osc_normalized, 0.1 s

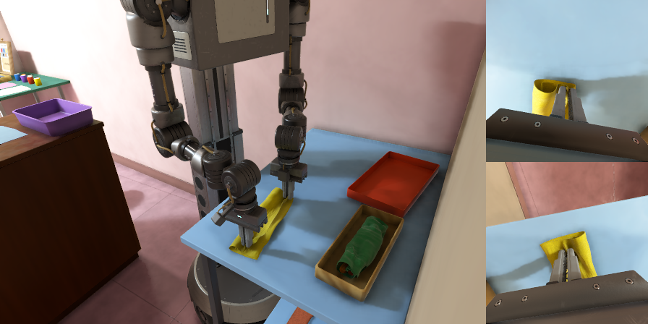R 364 -235 24, 0 1 -100, -95 -30 0, 4. L 292 6 24, 0 -1 -100, 95 30 0, 8. Base. Camera 860 -604 623, -69 53 -49, 63 77 -7

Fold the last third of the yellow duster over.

[0.000, 0.000, 0.000, 0.000, 0.000, 0.000, 0.79, 0.000, 0.000, 0.000, 0.000, 0.000, 0.000, 0.73, 0.000, 0.000, 0.000]
